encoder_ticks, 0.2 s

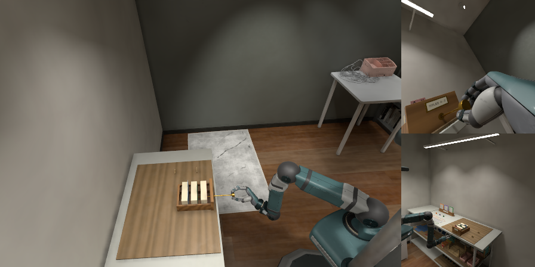R joints -37 74 110 -111 63, 494 378 30, 35 94 -3, 81 -28 52, 16, tips 15 30 124, 22 63 125, 4 59 125. Torso joints 579. Base. Camera -155 779 1129, 72 -25 -64, -37 -93 -5
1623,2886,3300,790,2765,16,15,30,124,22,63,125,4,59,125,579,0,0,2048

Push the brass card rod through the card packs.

1615,2891,3274,805,2759,2,17,49,118,21,50,121,4,53,123,579,0,0,2048
